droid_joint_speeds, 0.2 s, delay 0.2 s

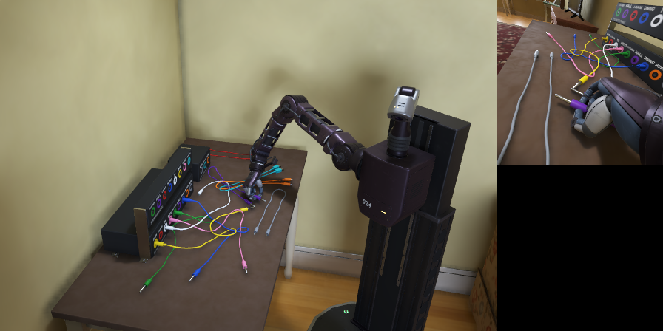R joints 14 111 -91 88 31 52 72, 190 -499 9, -2 43 -90, 100 5 0, 1, tips 15 30 89, 16 52 90, 6 36 59, -8 34 53, -18 33 48. Torso joints 577. Base. Camera 1247 719 1054, -56 -67 -48, -77 63 1

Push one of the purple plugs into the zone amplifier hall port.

[0.00, 0.04, 0.01, 0.03, 0.00, 0.00, 0.01, 1.00, 0.000, 0.005, 0.000, 0.000, 0.000, 0.000, 0.000, 0.000, -0.007, 0.000, 0.000, -0.006, -0.001, 0.000, -0.006, 0.000, 0.000, 0.000, 0.00]
